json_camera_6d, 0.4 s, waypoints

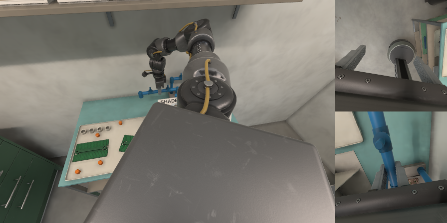R -55 -136 893, 0 63 78, -18 -76 62, 21. L -564 406 144, 0 63 78, 34 -73 59, 110. Base. Head -70 51. Camera 758, 0 -63 -78
{"right": {"position": [-0.055, -0.136, 0.893], "rotation": [-0.983, 0.142, -0.118, -0.184, -0.763, 0.620], "gripper": 0.021}, "left": {"position": [-0.564, 0.406, 0.144], "rotation": [-0.940, -0.265, 0.217, 0.342, -0.730, 0.592], "gripper": 0.110}, "base": [0.000, 0.000, 0.000], "head": [-1.221, 0.888]}

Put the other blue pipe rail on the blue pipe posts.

{"right": {"position": [0.090, -0.160, 0.872], "rotation": [-0.983, 0.142, -0.116, -0.184, -0.763, 0.620], "gripper": 0.000}, "left": {"position": [-0.564, 0.406, 0.144], "rotation": [-0.940, -0.265, 0.216, 0.342, -0.730, 0.592], "gripper": 0.110}, "base": [0.000, 0.000, 0.000], "head": [-1.220, 0.888]}
